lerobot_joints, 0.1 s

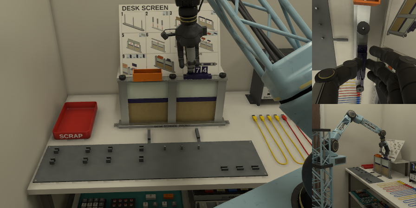R joints -18 47 -45 88 31 53 -8, 805 -170 274, 7 -13 -99, 90 -42 12, 1, tips 0 -14 176, 30 19 178, 0 10 178, -30 19 178. Torso joints 567. Base. Camera -116 449 761, 76 -39 -52, -46 -89 -1
{"j1.pos": -18.2, "j2.pos": 46.5, "j3.pos": -44.8, "j4.pos": 88.1, "j5.pos": 31.0, "j6.pos": 53.1, "j7.pos": -7.9, "grip.pos": 0, "thumb_x.pos": 0.0, "thumb_y.pos": -13.6, "thumb_z.pos": 175.8, "index_x.pos": 30.3, "index_y.pos": 19.1, "index_z.pos": 178.0, "middle_x.pos": 0.0, "middle_y.pos": 10.4, "middle_z.pos": 178.3, "ring_x.pos": -30.3, "ring_y.pos": 18.9, "ring_z.pos": 178.4, "t1.pos": 567.4, "forward.pos": 0.0, "left.pos": 0.0, "turn_left.pos": 0.0}

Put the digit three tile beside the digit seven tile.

{"j1.pos": -15.6, "j2.pos": 45.1, "j3.pos": -42.4, "j4.pos": 89.5, "j5.pos": 33.7, "j6.pos": 52.0, "j7.pos": -10.8, "grip.pos": 0, "thumb_x.pos": 0.0, "thumb_y.pos": -8.8, "thumb_z.pos": 174.1, "index_x.pos": 30.3, "index_y.pos": 19.9, "index_z.pos": 178.1, "middle_x.pos": 0.0, "middle_y.pos": 3.2, "middle_z.pos": 175.6, "ring_x.pos": -30.3, "ring_y.pos": 18.2, "ring_z.pos": 178.0, "t1.pos": 567.3, "forward.pos": 0.0, "left.pos": 0.0, "turn_left.pos": 0.0}
